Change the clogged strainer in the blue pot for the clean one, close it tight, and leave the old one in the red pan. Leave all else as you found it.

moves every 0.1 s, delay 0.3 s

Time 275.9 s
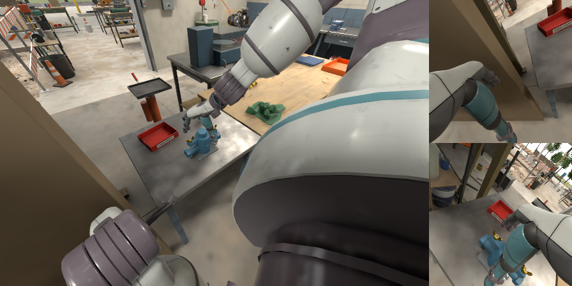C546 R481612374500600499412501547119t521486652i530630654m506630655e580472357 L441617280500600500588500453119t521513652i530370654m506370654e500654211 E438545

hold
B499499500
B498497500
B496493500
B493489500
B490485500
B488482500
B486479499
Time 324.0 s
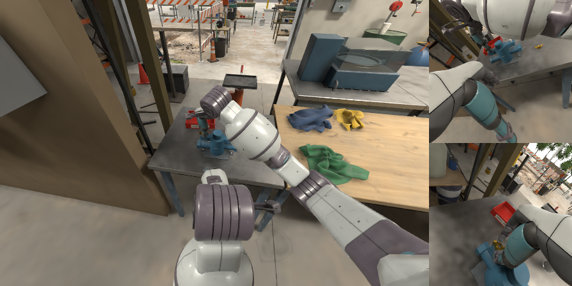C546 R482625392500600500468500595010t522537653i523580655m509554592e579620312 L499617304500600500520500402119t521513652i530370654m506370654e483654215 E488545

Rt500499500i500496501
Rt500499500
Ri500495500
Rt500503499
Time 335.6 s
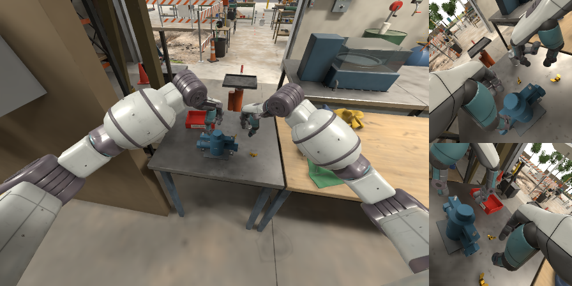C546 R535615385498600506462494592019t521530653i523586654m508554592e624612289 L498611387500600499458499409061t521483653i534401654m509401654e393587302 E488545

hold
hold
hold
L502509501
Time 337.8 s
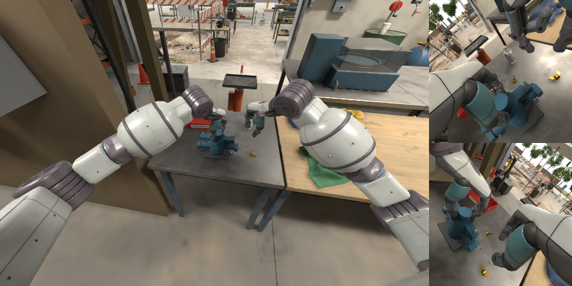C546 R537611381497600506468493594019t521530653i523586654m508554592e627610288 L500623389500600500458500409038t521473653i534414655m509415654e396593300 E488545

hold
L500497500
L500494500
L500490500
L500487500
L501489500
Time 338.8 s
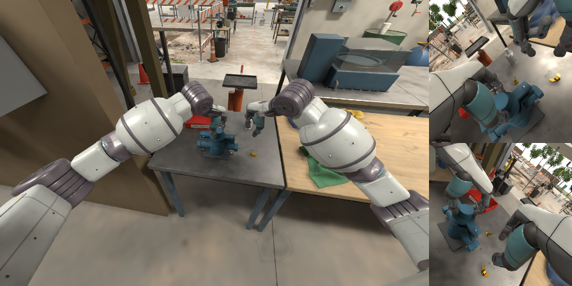C546 R537611381497600506468493594019t521530653i523586654m508554592e627610288 L500619389500600500458500409037t521471653i534414655m509415654e396591301 E488545

hold
hold
L500498500
hold
hold
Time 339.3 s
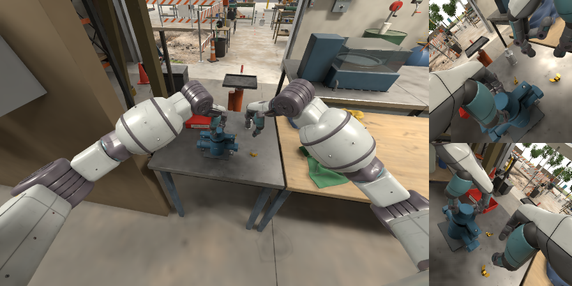C546 R537611381497600506468493594019t521530653i523586654m508554592e627610288 L500619389500600500458500409037t521471653i534414655m509415654e396591301 E488545

L500488499
L499478499
L496474499
R498500499 L489480497
R484502502 L474487494e478492491
R467503506 L459492491e466494483
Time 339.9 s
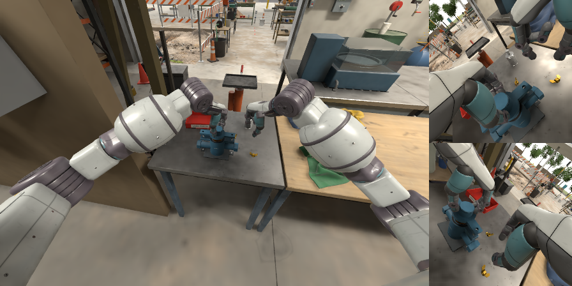C546 R537611381497600506468493594019t521530653i523586654m508554592e627610288 L500614388500600500458500409037t521471653i534414655m509415654e395589302 E488545

R452504509500500499500 L447496489e459496475
R445505510 L443500487e458499470
R443504511 L443499487e459498468
R446505510 L447500487e462497468
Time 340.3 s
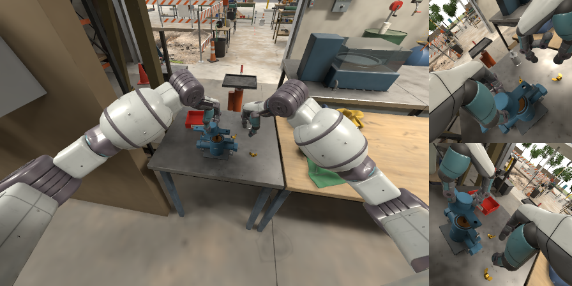C546 R528612382497600506468493594019t521530653i523586654m508554592e617613294 L488610386500600500458500409037t521471653i534414655m509415654e383587296 E488545

R455505508 L455499489e468496472
R466503506 L465499491e476496478
R481502503501500500500 L481499495e487498488
Le495499496
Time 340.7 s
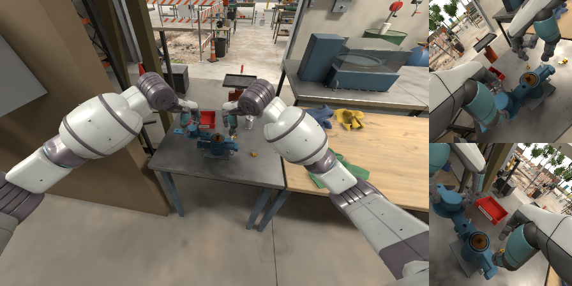C546 R507614387498600506468494594019t521530653i523586654m508554592e600617305 L466611381500600500458500409037t521471653i534414655m509415654e369586284 E488545

hold
Lt503475494m499512496
hold
hold
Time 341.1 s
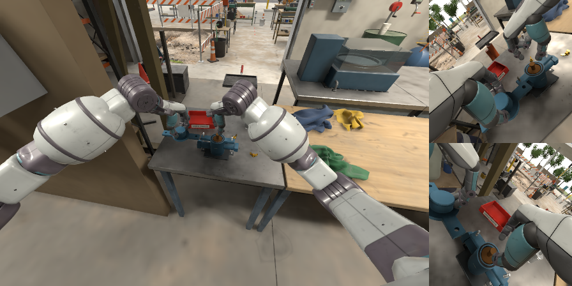C546 R500615388498600506468493594019t521530653i523586654m508554592e596618307 L459611380501600500458500409037t521471653i534414655m509415654e365586281 E488545

hold
hold
R500500499
hold
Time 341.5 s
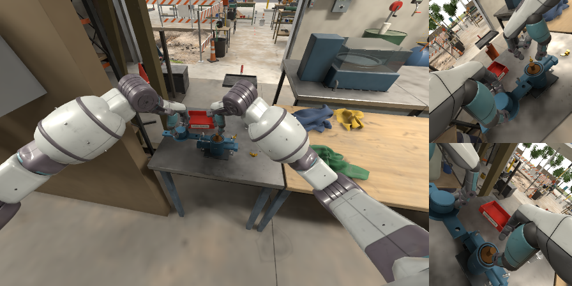C546 R500615388498600507468493594019t521530653i523586654m508554592e596618307 L459611380500600500458500409036t522471653i534413655m508416654e365585281 E488545

hold
hold
R499512501
R499524501t500502500
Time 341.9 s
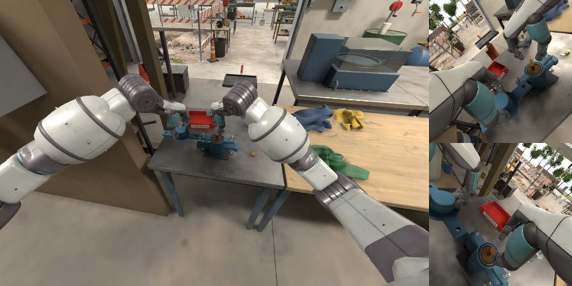C546 R500615388498600507468493594019t521530653i523586654m508554592e596618307 L459611380500600500458500409036t522471653i534413655m508416654e365585281 E488545

R499530501t500505500i500497500
R500524500
R500514500i500497500
Rt500499500i500499500
Rt500503499i500497499
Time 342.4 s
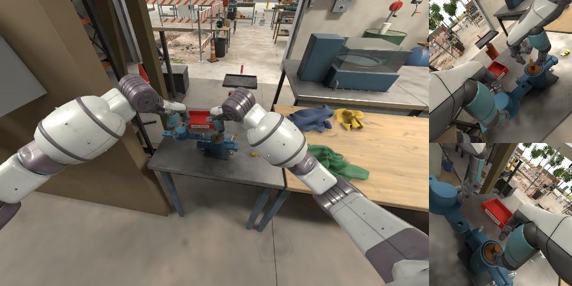C546 R499624388498600506468493594016t522533653i523585654m508554592e596621303 L459611380500600500458500409036t522471653i534413655m508416654e365585281 E488545

R500500499t499500500i499500500
Rt500503500i500497500
Rt500502501i500498501
Rt500503500i500497500
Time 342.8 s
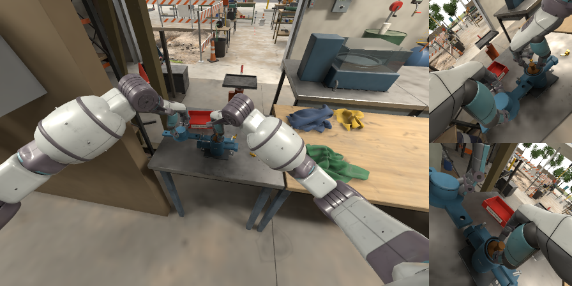C546 R499626388498600507468493594012t522536653i523582654m508554592e596622302 L459611380500600500458500409036t522471653i534413655m508416654e365585281 E488545

Rt500504500i500496500
Rt500505500i501495500
hold
Rt500504500i501496500
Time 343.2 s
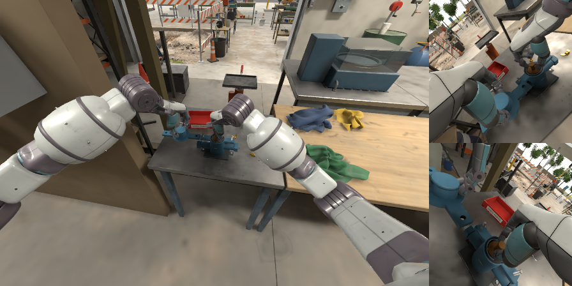C546 R499626388498600507468493594008t521538653i523580655m508554592e596622302 L459611380500600500458500409036t522471653i534413655m508416654e365585281 E488545

Rt500504500i500495500
Rt500499500i500498500 Lt501475493
Rt500505498i500496498
Rt501510497i501491497m501500497
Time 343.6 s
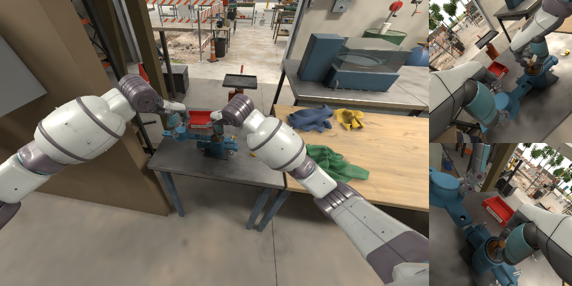C546 R499626388498600507468493594002t522542654i524575655m508554592e596622302 L459611380500600500458500409036t522471653i534413655m508416654e365585281 E488545

R500497500t501515495i502488496m501500496
R500484500
R500469500i502488496m500500496
R500459499m500500496
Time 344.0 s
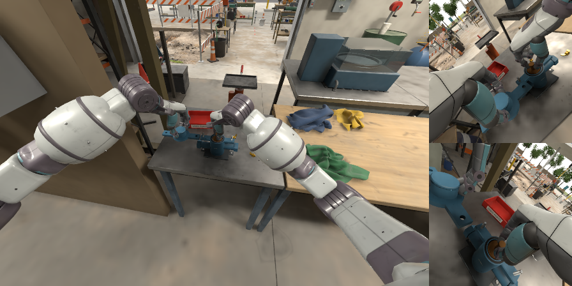C546 R499626388498600507468493594000t521543653i524573654m509554590e596622302 L459611380500600500458500409036t522471653i534413655m508415654e365585281 E488545

R500459499m500500496
R500461500m500500496
R500465501
R497475506m500500496
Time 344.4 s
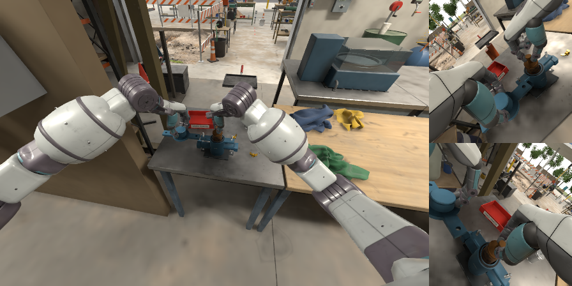C546 R499613388498600507468493594000t521544652i524573654m509554585e594617308 L459611380500600500458500409036t522471653i534413655m508415654e365585281 E488545

R495486513
R490497527
R485503539t502512496m500501498
R481507547e476489518
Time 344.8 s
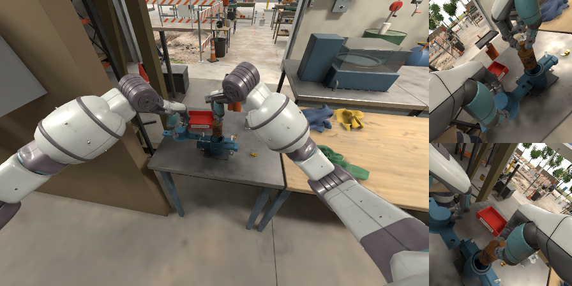C546 R498602391498600507468493594000t521544652i524573654m509554581e591613314 L459611380500600500458500409036t522471653i534413655m508415654e365585281 E488545

R480509551e474488518
R480510552e472488517
R480510552501501501500e469488517
R480509552e469486517
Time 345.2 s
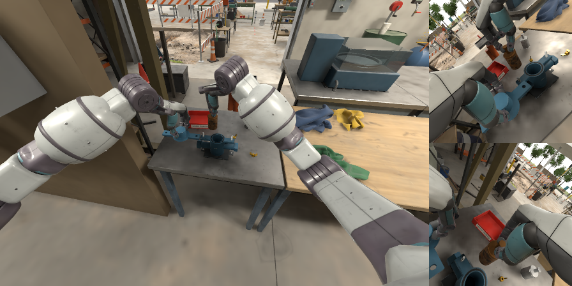C546 R492604408499600506468494594000t521544652i524573654m509555579e581608321 L459611380500600500458500409036t522471653i534413655m508415654e365585281 E488545

R480510552
R479510552
R480511552
R481511549
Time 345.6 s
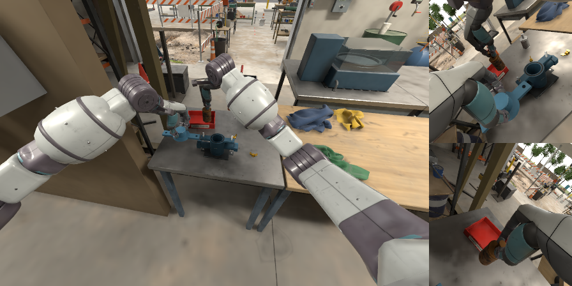C546 R484609429498600505468495595000t521544652i524573654m509555579e568602328 L459611380500600500458500409036t522471653i534413655m508415654e365585281 E488545

R484513543
R488514531
R493515518
R498510508
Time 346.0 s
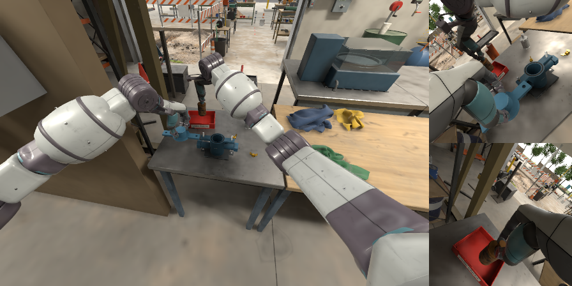C546 R476613449498600505468495595000t521544652i524573654m509555579e553593334 L459611380500600500458500409036t522471653i534413655m508415654e365585281 E488545

hold
hold
hold
hold
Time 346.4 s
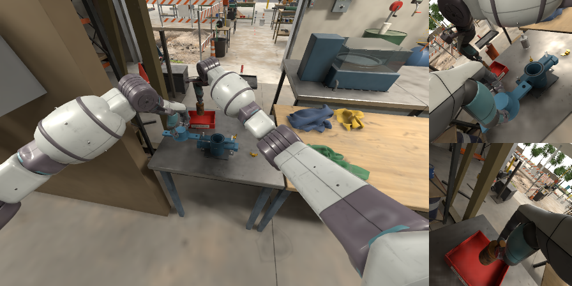C546 R474618454498600506469494595000t521544652i524573654m509555579e549592335 L459611380500600500458500409036t522471653i534413655m508415654e365585281 E488545

R499513500
R500526500
R500532499
R500524500
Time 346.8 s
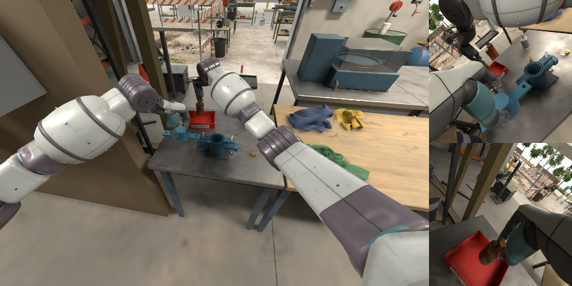C546 R474619454498600507469493595000t521544652i524573654m509555579e549592335 L459611380500600500458500409036t522471653i534413655m508415654e365585281 E488545

R500517500
R501512499 L500498499
hold
R500501499
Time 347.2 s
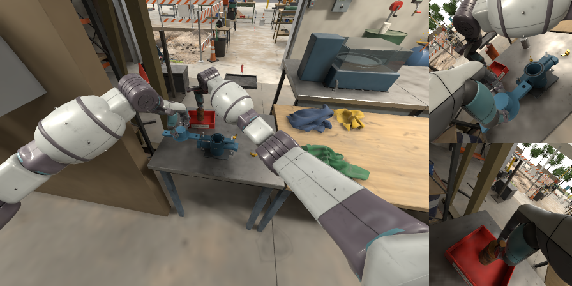C546 R474630454498600506469493595000t521544652i524573654m509555579e548596333 L459611380500600500458500409036t522471653i534413655m508415654e365585281 E488545

hold
hold
R500500500t502509498i501491498
Rt501503499i501497499
Rt500499500i500501500
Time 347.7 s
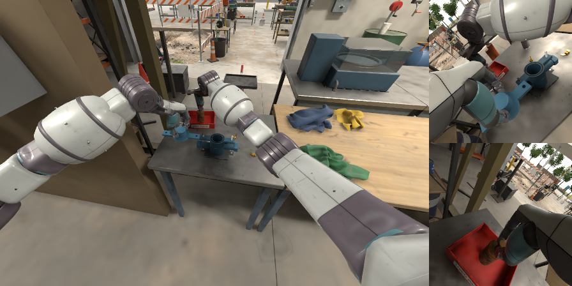C546 R474631454498600507469493595000t521544652i524573654m509555579e548597332 L459611380500600500458500409036t522471653i534413655m508415654e365585281 E488545

hold
hold
Rt500499500i500501500
Rt500497500i500503500
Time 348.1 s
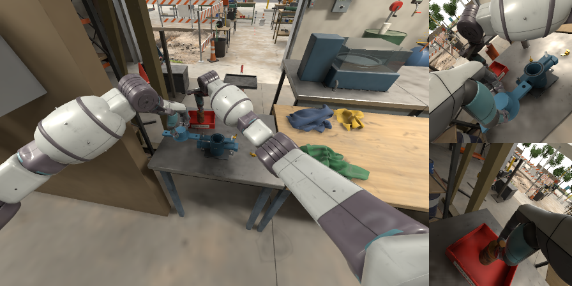C546 R474632454498600507469493595002t521543653i524575655m509555579e548597332 L459611380500600500458500409036t522471653i534413655m508415654e365585281 E488545

Rt500493500i499507500m500500502
Rt500493500m500500507 Lt501476494i498514497m500511497
Ri499504500m500500507
R500498499m499500507
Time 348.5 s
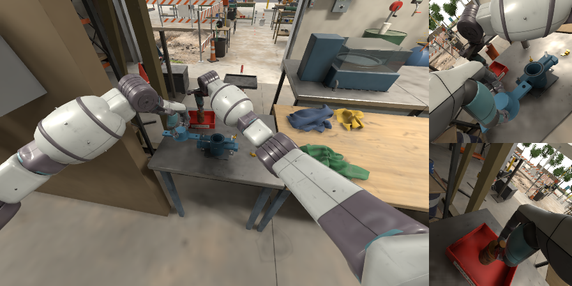C546 R474632454498600507469493595005t521541653i524577655m509555579e548597332 L459611380500600500458500409036t522471653i534413655m508415654e365585281 E488545

R500489499t500496500i499504500e503494503
R502480499t500496501m500500503
R508477499m500500503
R517484496
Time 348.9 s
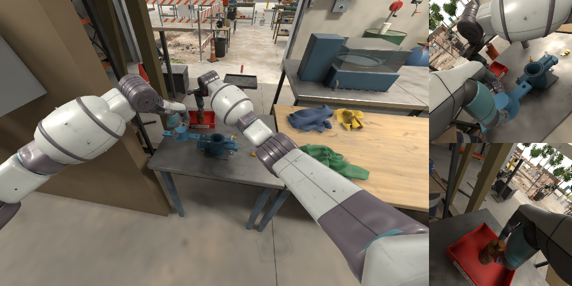C546 R474631454498600507469493595013t521535653i523582655m509555587e549597333 L459611380500600500458500409036t521471653i534413655m508415655e365585281 E488545

R532489494m500500503
R546493491
R554497489m500500502
R556497489
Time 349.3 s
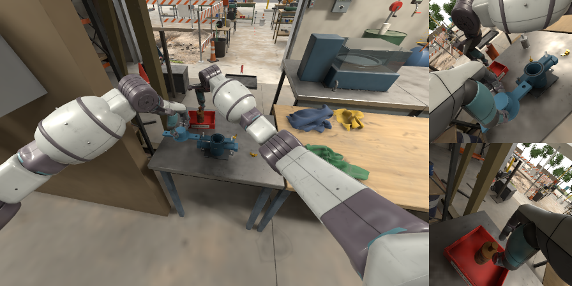C546 R479624453498600507469493595019t521531653i522586655m509555590e555596333 L459611380500600500458500409036t521471653i534413655m508415655e365586281 E488545

R556498489
R556498489e545505487
R555499489499499500500e545503486
R556498489
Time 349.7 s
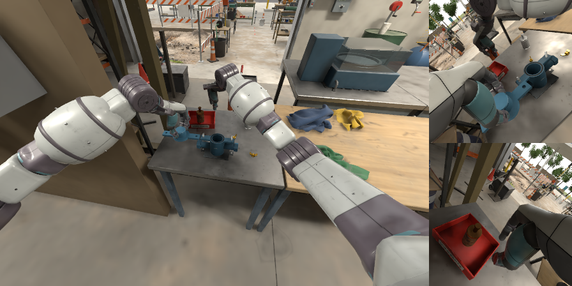C546 R499622449498600507469492595019t521531654i522586655m509555592e572601328 L459611380500600500458500409036t521471653i534413655m508415655e365585281 E488545

R556499489
R555498489
R554498489
R551499490
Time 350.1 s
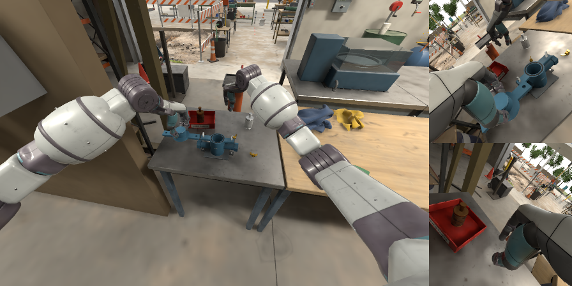C546 R522622444498600507468493594019t521531654i522586655m509555592e590603321 L459611380500600500458500409036t521471653i534413655m508415655e365585281 E488545

R544499491
R533499493
R518499496
R506500499
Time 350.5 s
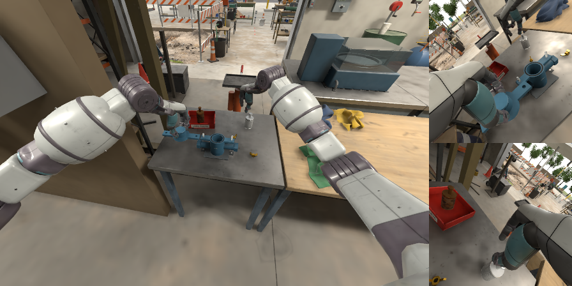C546 R543621440498600507468493594019t521531654i522586655m509555592e604603314 L459611380500600500458500409036t521471653i534413655m508415655e365585281 E488545

hold
hold
hold
hold
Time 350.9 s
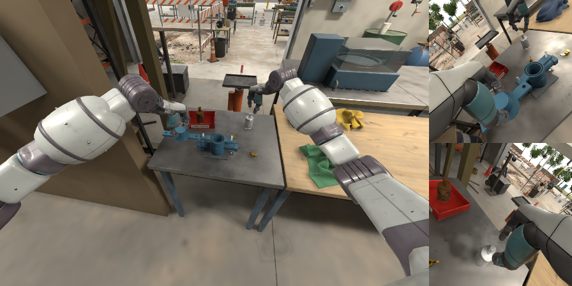C546 R550621439497600506468493594019t521531654i522586655m509555592e607602313 L459611380500600500458500409036t521471653i534413655m508415655e365585281 E488545

hold
R501500500
hold
hold
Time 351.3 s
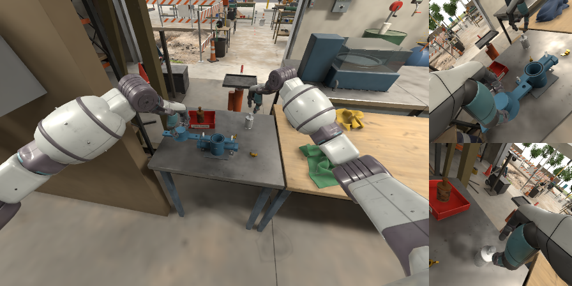C546 R550621439498600506468493594019t521531654i522586655m509555592e607602313 L459611380500600500458500409036t521471653i534413655m508415655e365585281 E488545

hold
R499512501
R497523502501500500500
R497530501
R499524501
R500515500
hold
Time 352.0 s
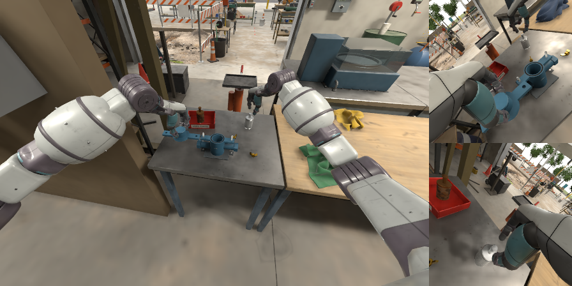C546 R549627439498600507468493594019t521531654i522586655m509555592e606605312 L459611380500600500458500409036t521471653i534413655m508415655e365585281 E488545

hold
hold
hold
R499500500t500505500i500497500
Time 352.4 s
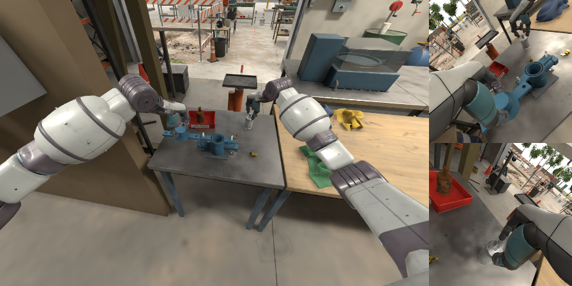C546 R549632439498600507468493594019t521531654i522586655m509555592e605607311 L459611380500600500458500409036t521471653i534413655m508415655e365585281 E488545

Rt500506500i500495500
Rt500506500
Rt500505500i500495500
Rt500505500i500495500
Rt500505500i500495500
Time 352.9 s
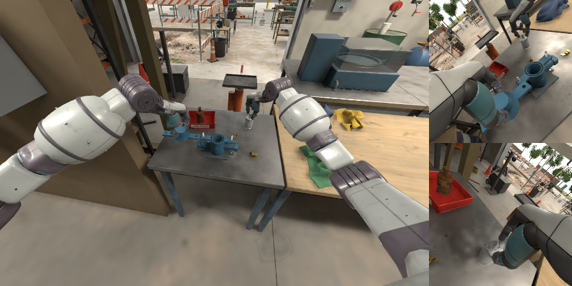C546 R549632439498600507468493594013t521535654i523583655m509555592e605607311 L459611380500600500458500409036t521471653i534413655m508415655e365585281 E488545

Rt500505500i500495500
Rt500505500i501495500
Rt500503500i501495500
Rt500504499i500497499
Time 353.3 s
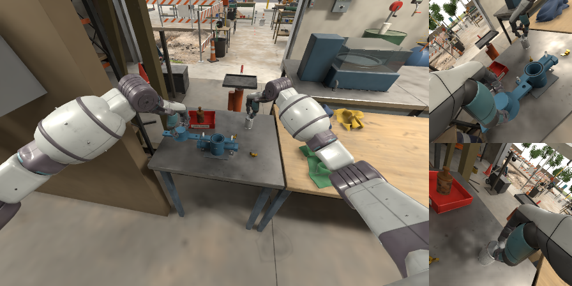C546 R549632439498600507468493594005t521541654i523577655m509555593e605607311 L459611380500600500458500409036t521471653i534413655m508415655e365585281 E488545

Rt501509497i501492497m500500497
Rt502515495i502488496m500499496
Ri502487496
R499498499t501514496i502487496m500500496
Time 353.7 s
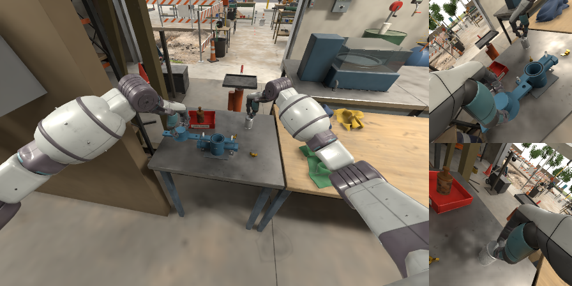C546 R549632439498600507468493594002t521542654i524575655m509555593e605607311 L459611380500600500458500409036t521471653i534413655m508415655e365585281 E488545

R498491497i502486496m500500496
R495482494m500500496e504493502
R486476485t502513496m500500496e506494501 Lt502476494i498515496m500512496
R476474475e505499498
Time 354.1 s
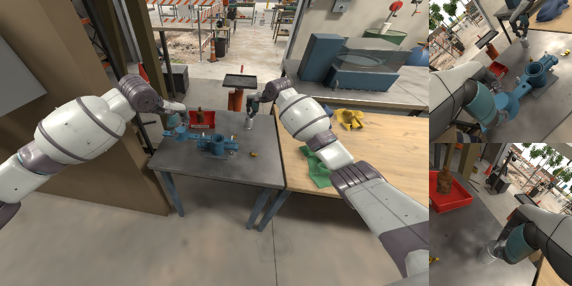C546 R548632439498600507468493594000t521545653i524574655m509554587e605606311 L459611380500600500458500409036t521471653i534413655m508415655e365585281 E488545

R469476466m500500496
R466474464
R465476462499500500500i502487496m500501497
R464477462
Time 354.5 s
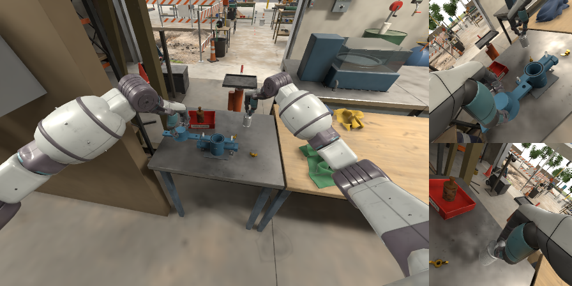C546 R542623432498600507468492594000t521544653i524574655m509554583e607606310 L459611379500600500458500409036t521471653i533414655m508415655e365585281 E488545

R464477462
R464476462
R464476462
R464476462
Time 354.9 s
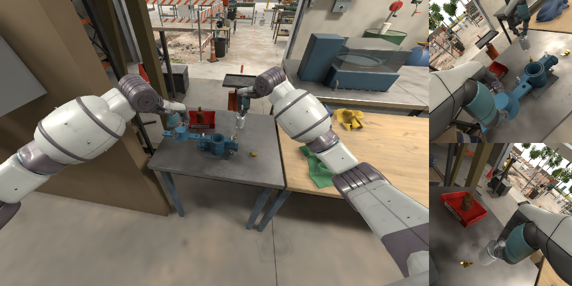C546 R528614417498600507468492594000t521544653i524574655m509555580e606608309 L459611380500600500458500409036t521471653i533414655m508415655e365585281 E488545

R464477462
R465478463
R468482466
R473487471
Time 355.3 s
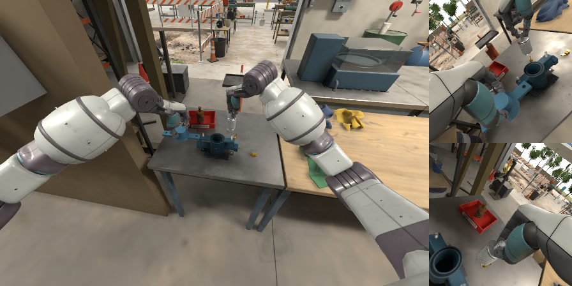C546 R513604402498600507468492594000t521544653i524574655m509555580e601609312 L459611380500600500458500409036t521471653i533414655m508415655e365585281 E488545

R481496480
R489503489
R496506495
R499503498499500500500
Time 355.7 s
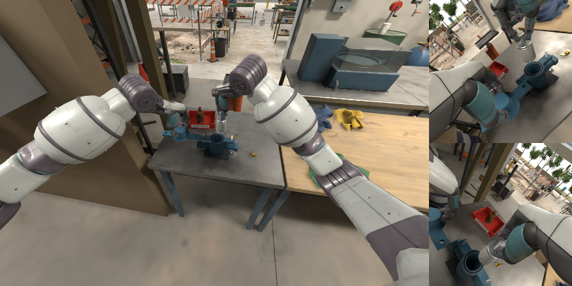C546 R501598390498600507468492594000t521544653i524574655m509555580e594610314 L459611380500600500458500409036t521471653i533414655m508415655e365585281 E488545

hold
hold
Rt503514496m500500499
R500503500
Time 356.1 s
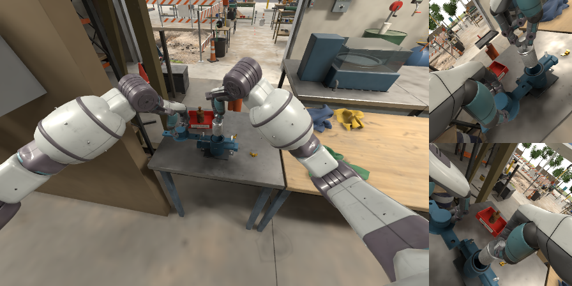C546 R499600388498600506468493594000t521544653i524574655m509555580e594610314 L459611380500600500458500409036t521471653i533414655m508415655e365585281 E488545

R501512500
R501518500e507505492
R501519500
R501515500
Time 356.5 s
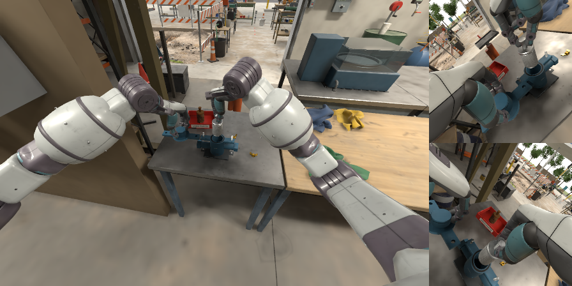C546 R499601388498600506468493594000t521544653i524574655m509555579e594611313 L459611380500600500458500409036t521471653i533414655m508415655e365585281 E488545

R500515500
R500515500
R500519500
R500524499
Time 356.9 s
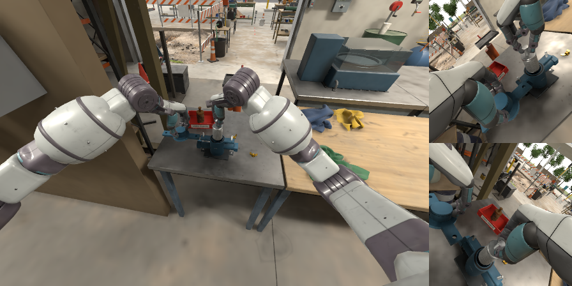C546 R500608388498600506468494594000t521544653i524574655m509555579e596614310 L459611380500600500458500409036t521471653i533414655m508415655e365585281 E488545

R500527499
R500527499
R500523500
R501518500
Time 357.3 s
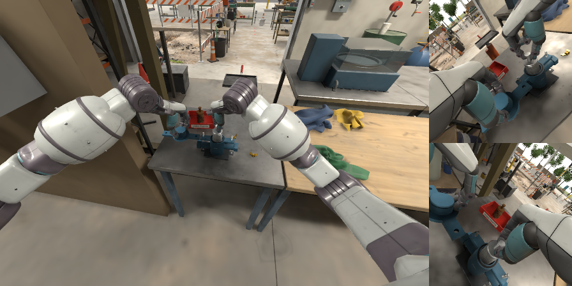C546 R500617388498600506468494594000t521544653i524574655m509555579e597617306 L459611380500600500458500409036t521471653i533414655m508415655e365585281 E488545

R501513500
R500508500
hold
hold
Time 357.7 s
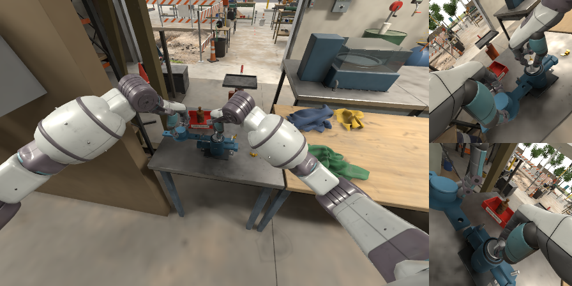C546 R500626388498600506468494595000t521544653i524574655m509555579e598620303 L459611380500600500458500409036t521471653i533414655m508415655e365585281 E488545

hold
R500500500
Lt503477494
hold
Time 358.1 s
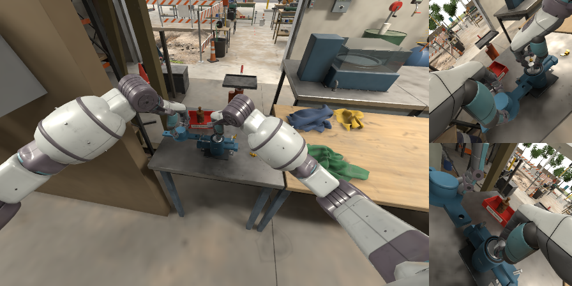C546 R500627388498600506468493594000t521544653i524573655m509555579e598621303 L459611380500600500458500409036t521471653i533414655m508415655e365585281 E488545

hold
hold
hold
hold
hold
